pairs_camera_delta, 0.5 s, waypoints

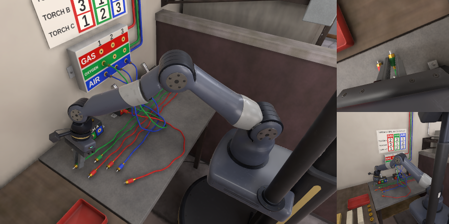R -334 190 802, -23 87 43, -80 -42 42, 15. Base. Camera 748, 3 -73 -69

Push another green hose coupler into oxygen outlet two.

position x=+2 y=-95 z=-40 rotation rx=-0.3 ry=+22.1 rz=+20.5 grip=-15 | base forward=+0 left=+0 turn_left=+0.0
